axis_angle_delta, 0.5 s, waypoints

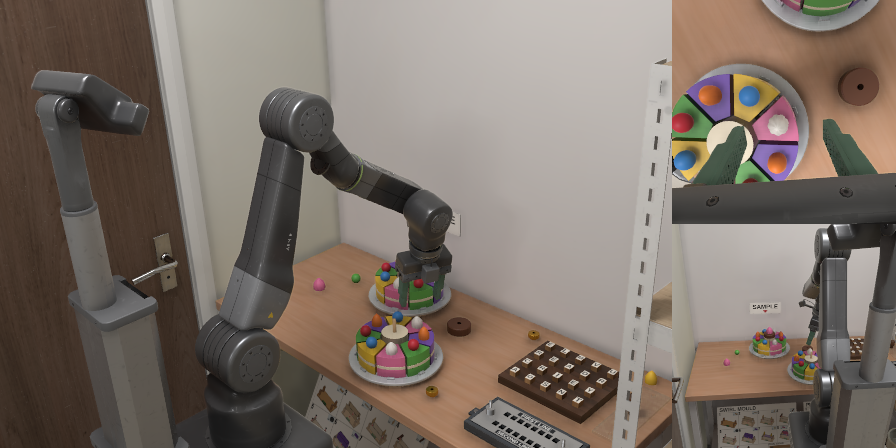R 524 -17 136, 8 22 -97, 92 -39 -1, 70. Base. Camera -555 -1050 999, 58 70 -41, 75 -66 -7

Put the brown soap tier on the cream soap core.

position: 11.2 -1.2 -7.2; rotation: -0.83 0.35 -0.45 13.8
